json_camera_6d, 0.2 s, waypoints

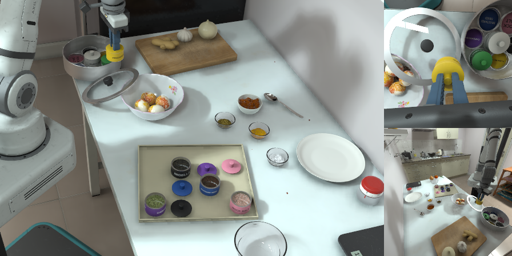R -240 -260 1641, -7 74 67, -47 -62 63, 12. Base. Camera 1086, 7 -74 -67
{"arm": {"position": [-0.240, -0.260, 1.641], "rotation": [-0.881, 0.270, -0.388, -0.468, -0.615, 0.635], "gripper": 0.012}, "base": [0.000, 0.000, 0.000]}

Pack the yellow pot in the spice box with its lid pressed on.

{"arm": {"position": [-0.273, -0.321, 1.720], "rotation": [-0.887, 0.268, -0.376, -0.457, -0.627, 0.631], "gripper": 0.000}, "base": [0.000, 0.000, -0.001]}
